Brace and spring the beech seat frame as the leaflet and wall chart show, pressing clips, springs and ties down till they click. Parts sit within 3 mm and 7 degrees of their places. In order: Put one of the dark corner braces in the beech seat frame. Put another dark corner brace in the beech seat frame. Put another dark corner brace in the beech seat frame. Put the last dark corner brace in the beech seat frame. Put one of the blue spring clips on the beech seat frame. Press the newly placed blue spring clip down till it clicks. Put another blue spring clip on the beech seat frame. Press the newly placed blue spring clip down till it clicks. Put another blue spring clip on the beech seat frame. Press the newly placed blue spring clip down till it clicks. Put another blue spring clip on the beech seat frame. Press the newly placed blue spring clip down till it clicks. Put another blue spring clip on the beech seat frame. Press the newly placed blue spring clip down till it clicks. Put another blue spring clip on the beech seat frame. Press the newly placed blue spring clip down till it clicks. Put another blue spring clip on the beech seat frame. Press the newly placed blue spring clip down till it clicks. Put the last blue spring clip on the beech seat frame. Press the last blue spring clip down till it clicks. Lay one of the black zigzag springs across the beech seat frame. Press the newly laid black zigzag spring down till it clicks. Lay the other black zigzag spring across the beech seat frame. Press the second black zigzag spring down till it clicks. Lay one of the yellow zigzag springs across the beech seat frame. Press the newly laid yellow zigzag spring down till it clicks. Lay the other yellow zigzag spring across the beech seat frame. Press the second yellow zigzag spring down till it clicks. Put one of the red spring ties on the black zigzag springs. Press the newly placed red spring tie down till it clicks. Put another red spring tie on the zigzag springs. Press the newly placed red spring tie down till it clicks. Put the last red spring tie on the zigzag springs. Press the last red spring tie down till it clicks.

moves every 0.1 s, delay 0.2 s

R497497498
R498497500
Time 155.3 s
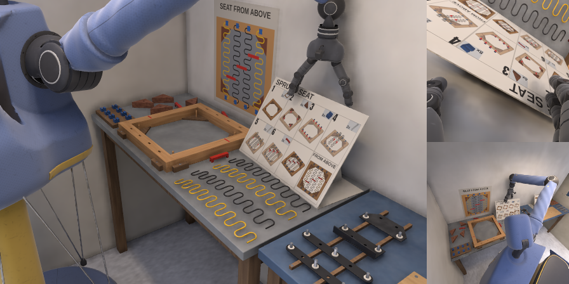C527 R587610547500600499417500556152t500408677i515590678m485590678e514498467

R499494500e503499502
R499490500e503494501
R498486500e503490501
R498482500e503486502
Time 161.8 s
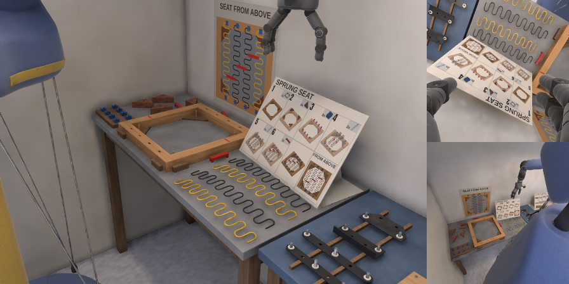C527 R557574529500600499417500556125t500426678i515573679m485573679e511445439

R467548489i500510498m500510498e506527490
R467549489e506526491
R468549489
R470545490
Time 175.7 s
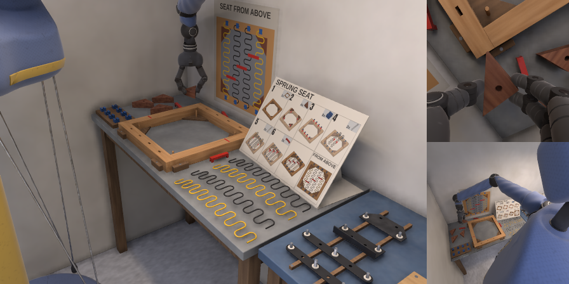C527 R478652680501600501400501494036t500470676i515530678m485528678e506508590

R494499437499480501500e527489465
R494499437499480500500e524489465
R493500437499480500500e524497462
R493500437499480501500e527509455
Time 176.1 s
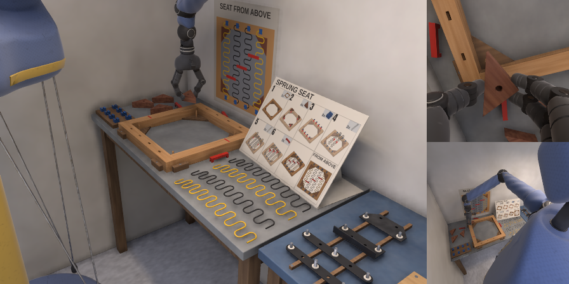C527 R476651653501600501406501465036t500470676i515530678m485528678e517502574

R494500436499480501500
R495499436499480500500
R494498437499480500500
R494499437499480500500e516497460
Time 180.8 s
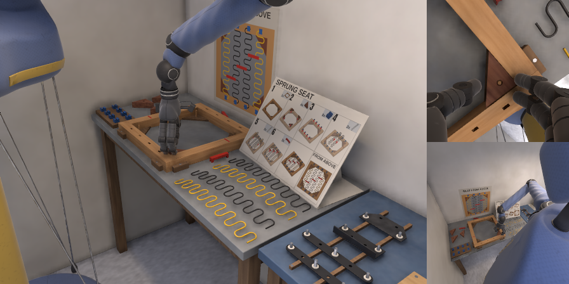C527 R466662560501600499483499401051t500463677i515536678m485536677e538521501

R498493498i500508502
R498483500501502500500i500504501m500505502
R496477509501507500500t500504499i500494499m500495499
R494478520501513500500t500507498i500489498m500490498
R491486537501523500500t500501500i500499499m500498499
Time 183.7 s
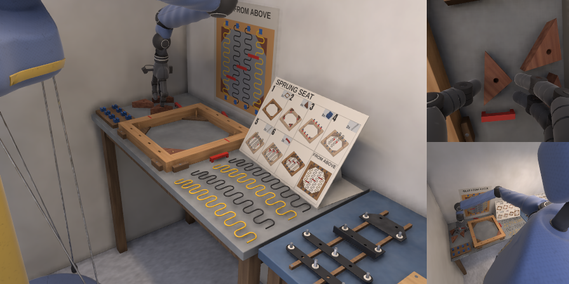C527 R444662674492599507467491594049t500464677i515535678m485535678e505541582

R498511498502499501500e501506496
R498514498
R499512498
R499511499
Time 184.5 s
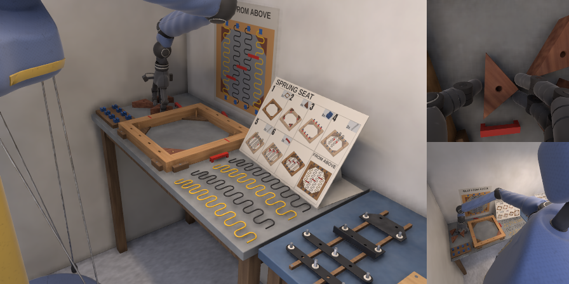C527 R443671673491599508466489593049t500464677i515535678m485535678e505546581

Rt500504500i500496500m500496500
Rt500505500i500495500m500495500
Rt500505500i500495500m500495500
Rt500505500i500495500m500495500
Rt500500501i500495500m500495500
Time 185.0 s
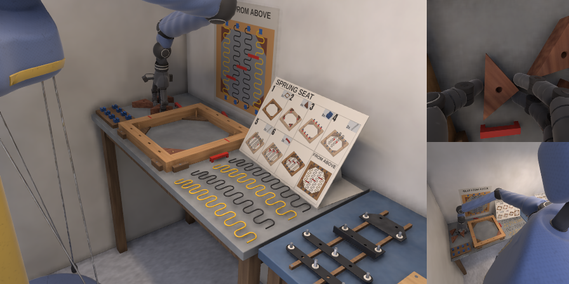C527 R443671673491599509466489593043t500466677i515532678m485532678e505546581

Rt500501500i500499500m500499500
Rt500505498i500497499m500498499
Rt500510497i500495498m500495498
Rt500511497i500493498m500493498
hold
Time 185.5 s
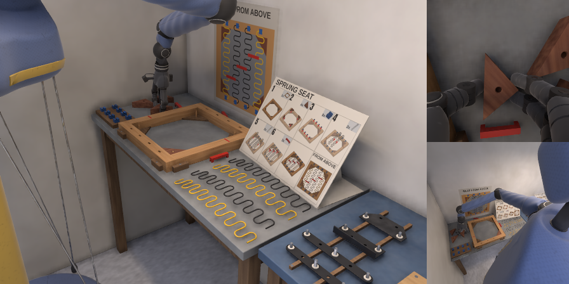C527 R443671673491599509466489593038t500469677i515529678m485530678e505546581

Ri500493498m500492498
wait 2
R499489500
R499477499
R502464497501496499500e509478499
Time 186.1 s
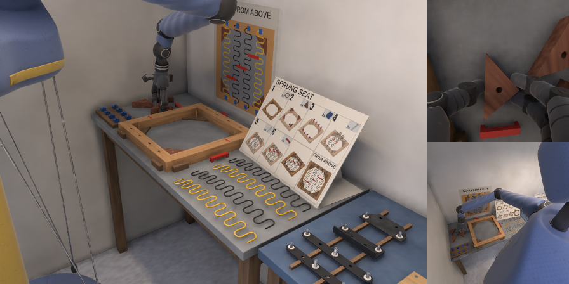C527 R443671673491599509466489593037t500470676i515529678m485529678e505545581

R506457493501489498500
R514461486501477497500
R521472479501467495500
R526486475502461494500e517473484
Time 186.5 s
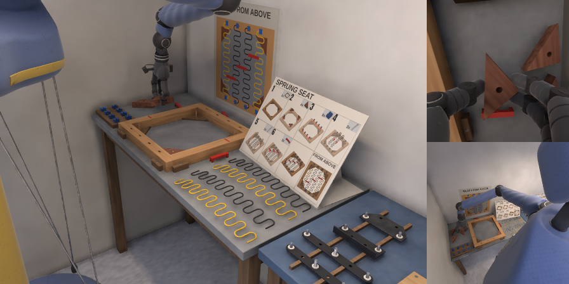C527 R446656671492599509455488588037t500470676i515529678m485529678e511534578

R526495474501459495500
R526498474501458495500
R527499474501458494500
R527499474500458494500e513481482
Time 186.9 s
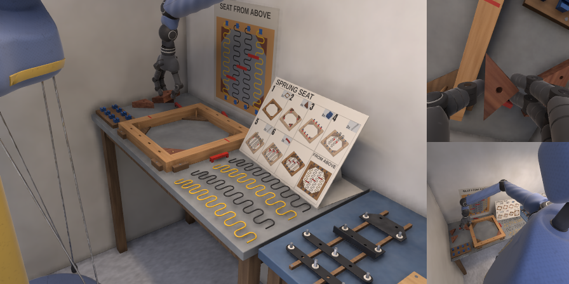C527 R455651661495599508417491555037t500470676i515529678m485529678e517525572

R526498473500458495500e512480482
R527498473500458495500e512482480
R526498474500458495500e511485480
R527499474500458494500e510484481
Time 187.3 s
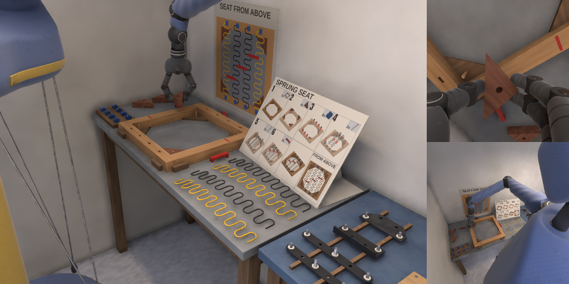C527 R468651650498600507400498494037t500470676i515529678m485529678e523517563

R527499473499458495500e510482480
R526498474498458495500
R527498474498458495500
R526498474498458495500
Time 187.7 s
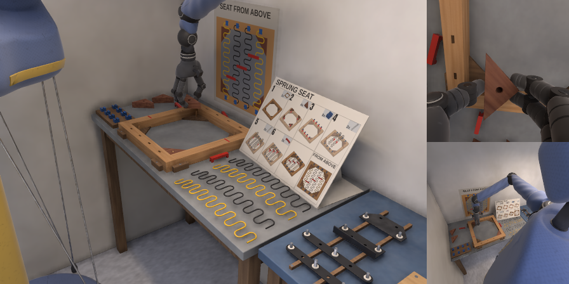C527 R482651637501600506429505430037t500470676i515529678m485529678e529507552

R527498473498458495500e508486479
R527498474498458495500e507483479
R527499473497457496500e506486481
R526498474496457496500e506485479
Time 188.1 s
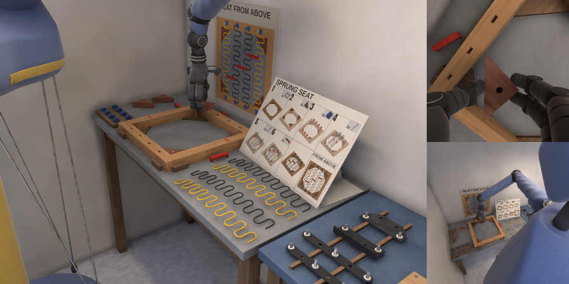C527 R492651627504600505477506403037t500470676i515529678m485529678e531502545

R527498474497458495500e505485480
R527499474496458495500
R527498473495458496500
R526498474495458496500
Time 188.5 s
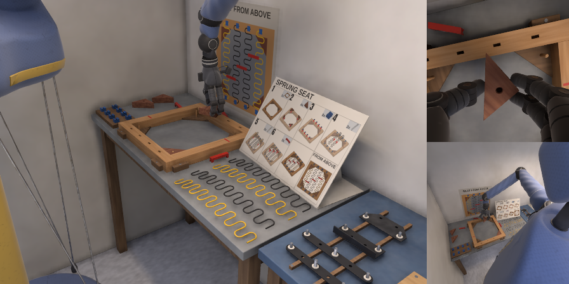C527 R504651615507600504540501408037t500470676i515529678m485529678e534495536

R526499473495459496500
R523503477496463497500e506505472
R520509480496468497500e508525466
R512515486497480498500e506533476
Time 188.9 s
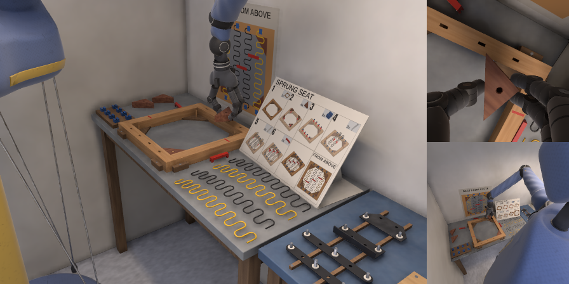C527 R518651603511599503589492456037t500470676i515529678m485529678e536491524

R505518494499491498500
R500512499e501518496
hold
R498498500500500500500
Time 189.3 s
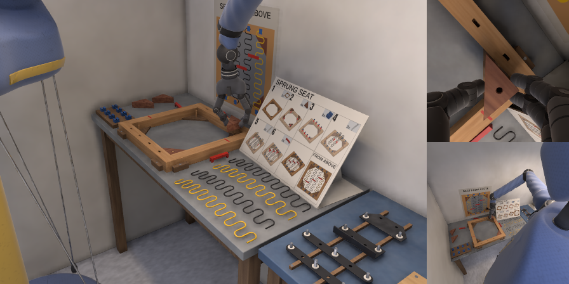C527 R523657598512599503597489480037t500470676i515528678m485529678e537500518

R498497500
hold
R498501500501500501500
R498503500502499502500e502511488
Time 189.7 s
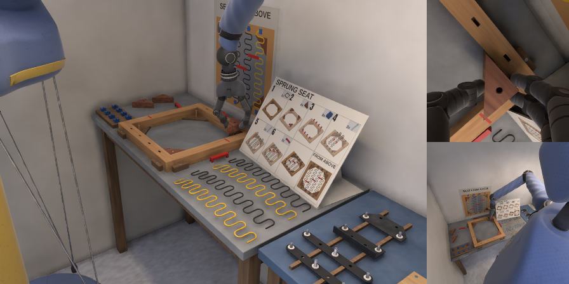C527 R523658598512599503597488481037t500470676i515528678m485529678e538502517

R499503500503499502500
R500504499
R500504500e500510496
R499504500e500512496
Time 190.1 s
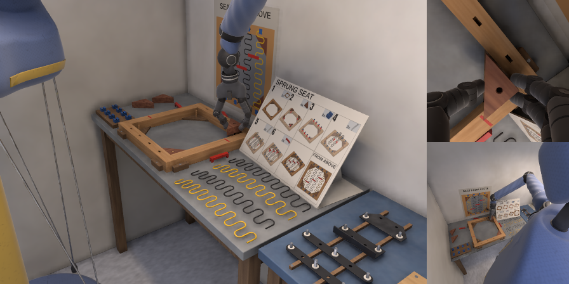C527 R522660598510599505598491481037t500470676i515528678m485529678e538504513

Re500507497
hold
hold
hold
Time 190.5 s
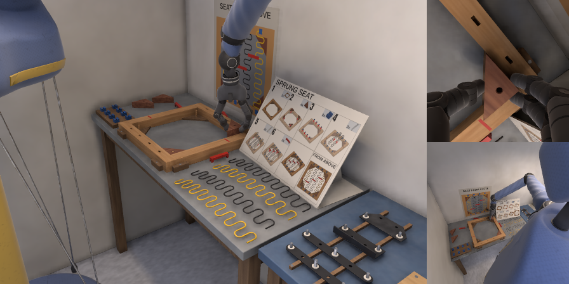C527 R523662598510599506598491481037t500470676i515528678m485529678e538507512

R499501500
R499503500t500507498i500495499m500494499
R498502499t500502500i500498500m500498500
Rt500499500i500501500m500501500
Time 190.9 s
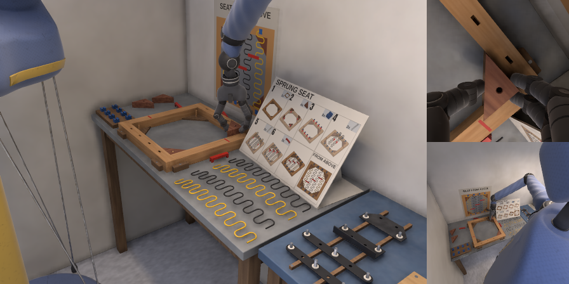C527 R523663598510599506598491481037t500470676i515529678m485529678e538508512

Rt500498500i500502500m500502500
Rt500497500i500503500m500504500
Rt500496500i500504500m500505501
Rt500496500i500504500m500507501
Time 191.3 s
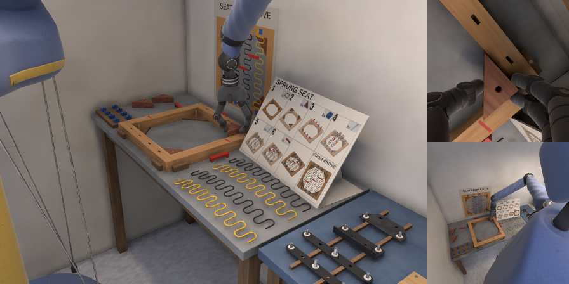C527 R523663598510599506598491482041t500467677i515531678m485530677e538508512

Rm500508501
Ri500502500m500508501
hold
Rm500505501
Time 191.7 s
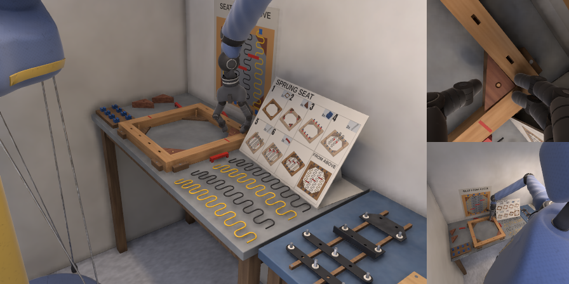C527 R523663598510599506598491481050t500463677i515535678m485536677e538508512

hold
hold
Rm500504502
Rm500503502
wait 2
R499490500
R498479501500502501500m500502501
R491476507501511501500m500498499
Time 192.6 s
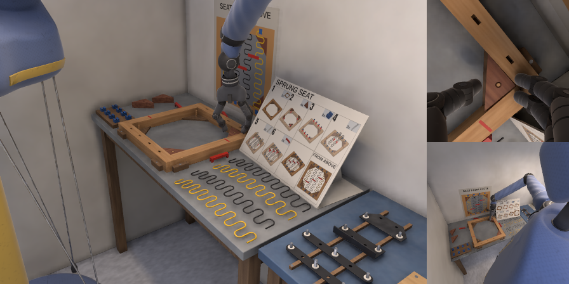C527 R523661598510599506598491481051t500463677i515535678m485539679e538507512

R483480514502521502500m500496499
R475488521503530503500
R470495525503537503500
R468498527503540504500e495512530
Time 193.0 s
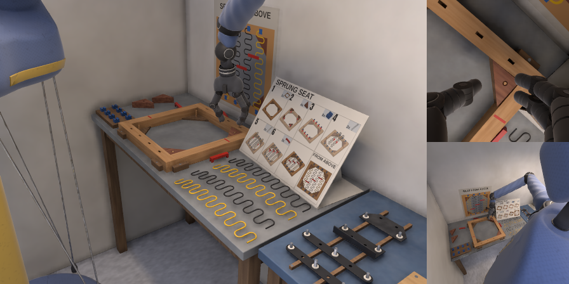C527 R517654604509599506589495454050t500463677i515535678m485536679e538506514

R468499527503540504500e495511529
R468498527503540504500
R468498526503541504500
R468499527503542504500
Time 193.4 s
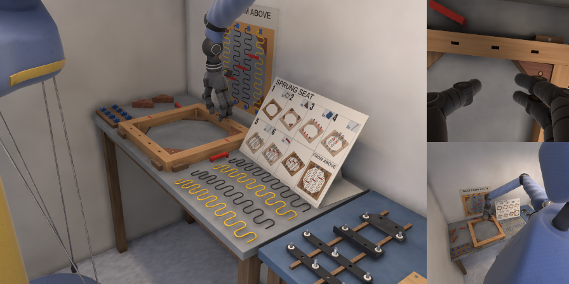C527 R505654614507600506554501416050t500463677i515535678m485536679e536509524

R468499528503542503500e492516528
R467499528503541503500e491514529
R467498528503542504500e489516529
R467498528502543504500e489515528
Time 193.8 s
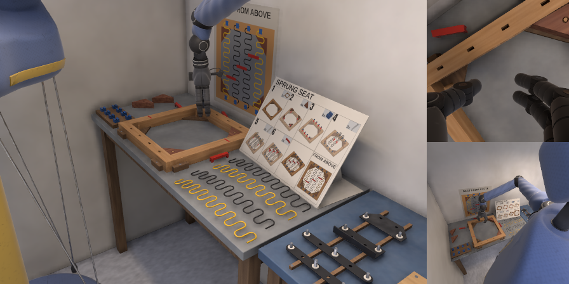C527 R492654626506600506493507400050t500463677i515535678m485536679e533516536

R467498528502543504500
R467499527502542504500
R467499528502543504500
R467499528502542504500
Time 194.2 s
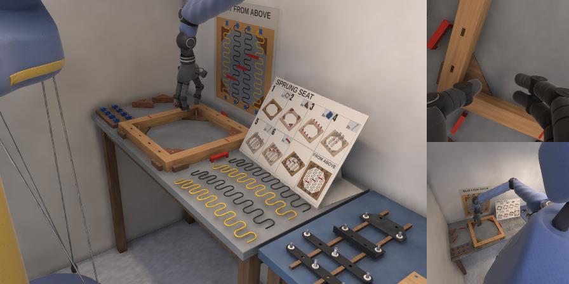C527 R478653639504600506435507425050t500463677i515535678m485536679e528522549

R467498528502542504500e483517528
R467498528501542504500e482514529
R467498528501542504500
R467499527501542504500
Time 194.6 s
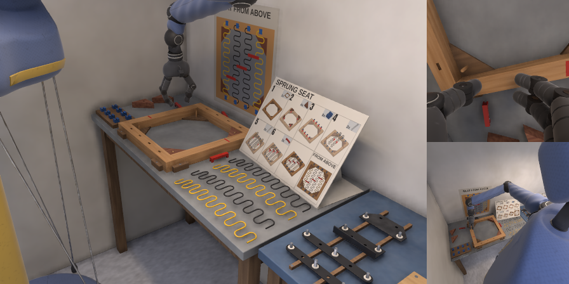C527 R462653653502600507401503487050t500463677i515535678m485536679e519532565

R467499527501542504500
R467499528501543505500
R467499528500543505500e477517525
R468499527500542504500e476507529
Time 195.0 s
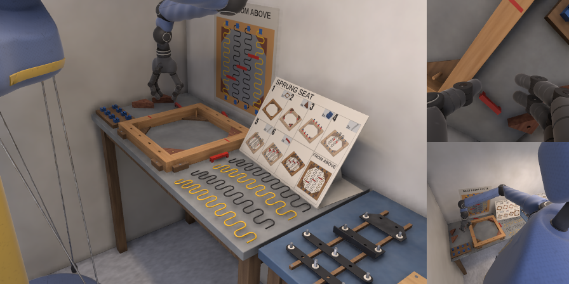C527 R449653666500600507413496549050t500463677i515535678m485536678e510540576

R468498527500540504500e477498530
R468498527500540504500e477496529
R468498527500542504500e476495529
R470504525500538504500e476494528
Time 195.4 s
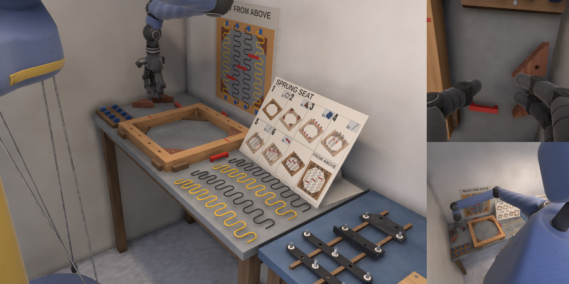C527 R437654676498600507452493587050t500463677i515535678m485536678e502541586

R474511522500533503500e476500524
R483517514500522502500e482511513
R490520506500511502500e489516504
R497515501
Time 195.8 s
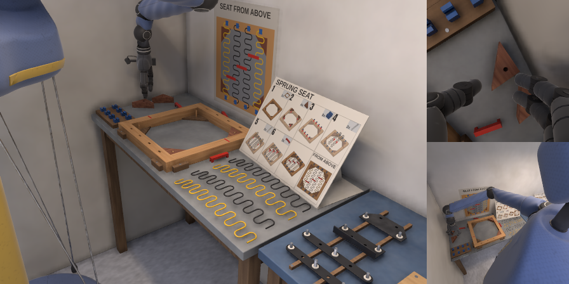C527 R425657687497600507503493600050t500463677i515535678m485536678e492539598

R499507499501501500500
hold
hold
R498497500
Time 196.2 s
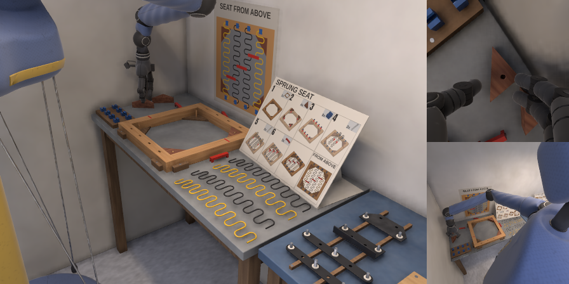C527 R424663687497600508510493599050t500463677i515535678m485536678e489544599

R497492498t500498500i500502500m500502500
R494488495501499501500
R488490489503499503500
R483496484503499504500
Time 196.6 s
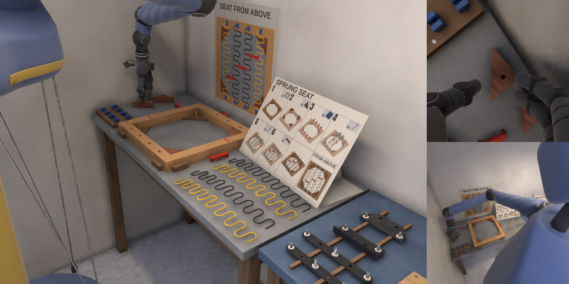C527 R423660687496600508509492599052t500462677i515536678m485537679e490543598

R485502486503500503500
R490505492502500502500
R495504497
R498501499
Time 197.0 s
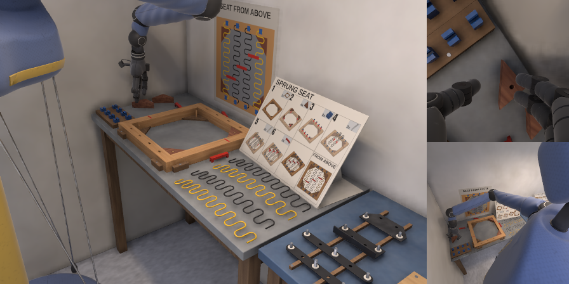C527 R418660682492599513509488599053t500461677i515537678m485537679e493545594

hold
hold
hold
hold
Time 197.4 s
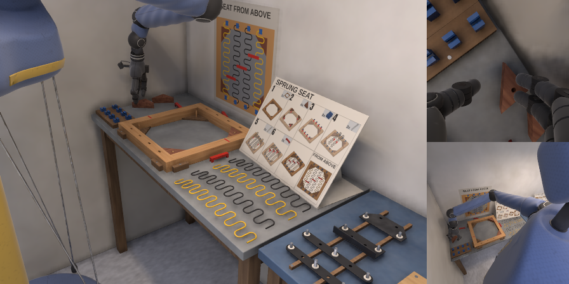C527 R417661681491599513509488599053t500461677i515537678m485537679e494547593

R501493503500501500500
R503488507501503500500e501492502
R508490515502507500500
R511498520502509500500
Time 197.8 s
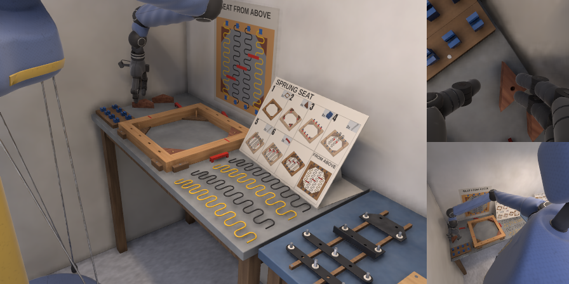C527 R418659682491599513510488599053t500461677i515537678m485537679e494546593

R509506515501507500500
R504510508501504500500
R500508503
hold
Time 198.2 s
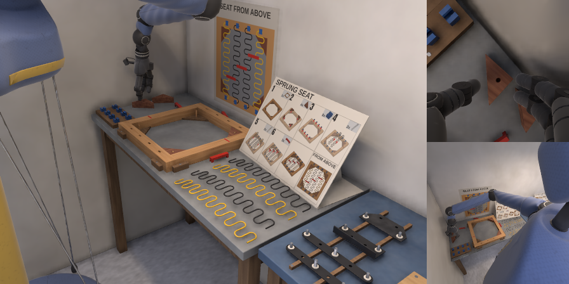C527 R422661689493598516521486597054t500461677i515537678m485537679e493547594

hold
hold
R499505500500501499500
R499512500
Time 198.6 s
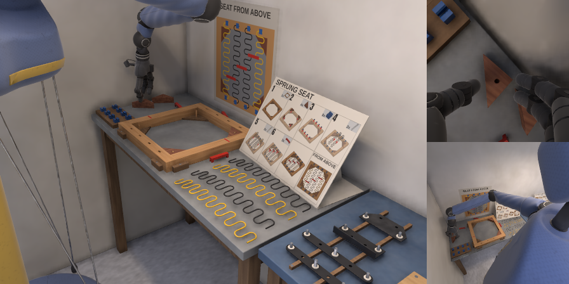C527 R422662689493598516521485597054t500461677i515537678m485537679e493547594

R498514500
R499512500
R499511499501500500500
R498510499e498505500
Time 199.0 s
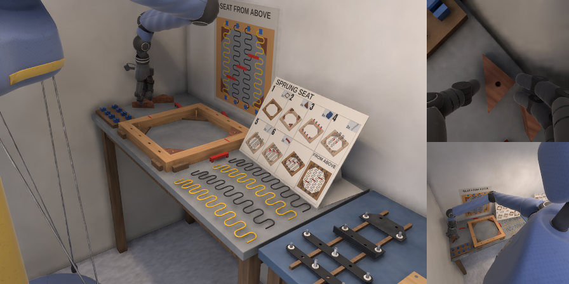C527 R422667690494598516522486597054t500461677i515537678m485537679e491550594

R498506499
hold
hold
Rt500505500i500496500m500495500
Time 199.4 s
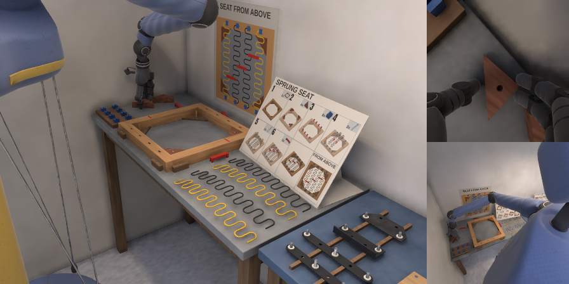C527 R422670689493598517522485596054t500461677i515537678m485537678e491552594

Ri500495500m500494500
Rt500506500i500495500
Rt500506500i500495500m500494500
Rt500506500i500495500m500494500
Rt500501500i500495500m500494500
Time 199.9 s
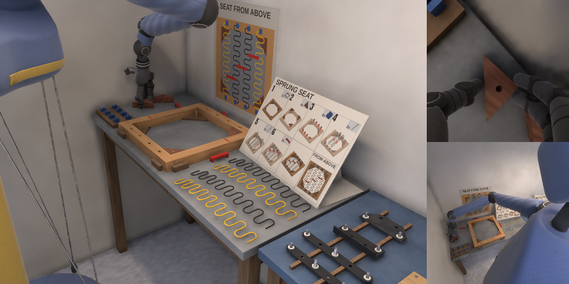C527 R422670689493598517522485596043t500467677i515533678m485532678e491552594

Rt500503499i500498499m500498499
Rt500507498i500496499m500496498
Rt500512497i500494498m500494498
Rt500511497m500493498
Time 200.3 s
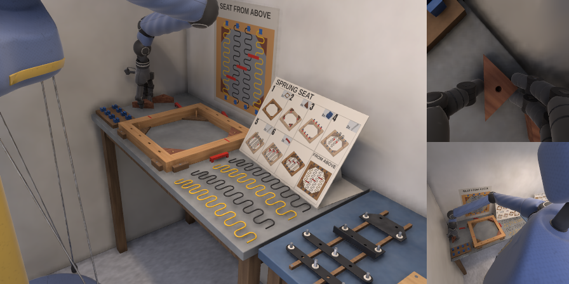C527 R422670689493598517522485596039t500469677i515530678m485529678e491552594

Rt500511497i500492498m500491498
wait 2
R499489500
R499478499
R500466495500497499500
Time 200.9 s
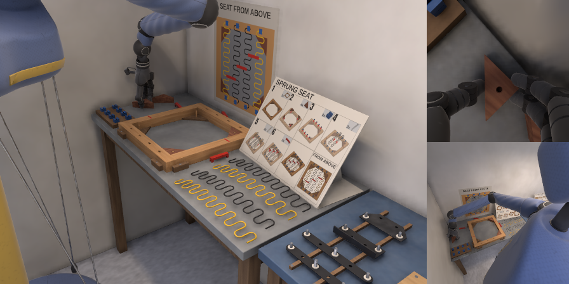C527 R422670689493598517522485596037t500470677i515530678m485529678e491551594

R500460488499493499500e512476499
R502462475498484498500e518473493
R503472460497475498500e522477486
R504486448497468498500e524482480
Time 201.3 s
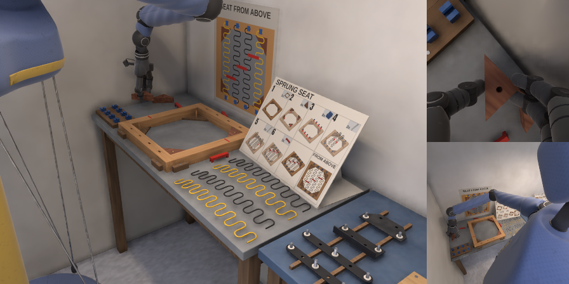C527 R422658687493598517517485597037t500470677i515530678m485529678e495545593

R505495442497464498500e524486477
R505499439497461499500e524489474
R505500438497460499500e523491473
R505499438498460500500e522491472
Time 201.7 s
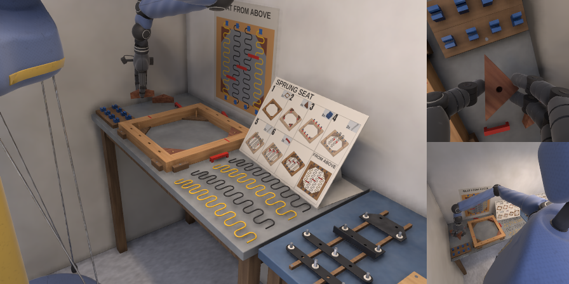C527 R424650666491599511473487595037t500470677i515530678m485529678e505536584

R505500439498461501500e521490472
R505500439498462502500e520489472
R504501442498463503500
R504505451498469503500
